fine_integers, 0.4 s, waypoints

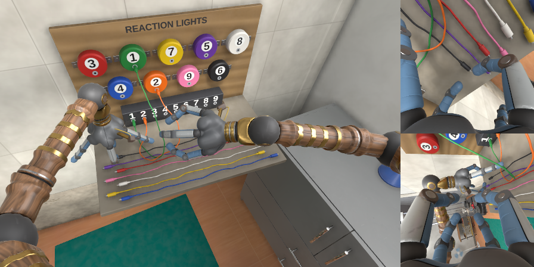R 650 85 238, 52 79 -34, -73 19 -66, 55, tips 0 -37 179, 37 0 179, 0 37 179, -37 0 179. L 786 281 44, 0 0 -100, -100 0 0, 38, tips 0 29 163, 144 0 160, 0 -29 163, -143 0 160. Base. Camera 169 184 821, 60 -24 -77, -33 -94 4
64963,8472,23827,-14872,12158,1417,5476,0,-3738,17863,3704,-14,17891,10,3698,17891,-3700,1,17898,78584,28137,4359,22177,-22222,43,3791,0,2858,16303,14355,-15,15981,-27,-2893,16256,-14350,22,15986,0,0,0

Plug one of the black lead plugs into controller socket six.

64964,8478,23825,-14871,12158,1418,5473,0,-3698,17869,3729,-15,17930,10,3727,17943,-3740,1,17938,78620,28105,3505,22177,-22219,42,2754,0,2358,16302,14555,-15,15781,-27,-2393,16256,-14550,22,15786,-4,-2,1
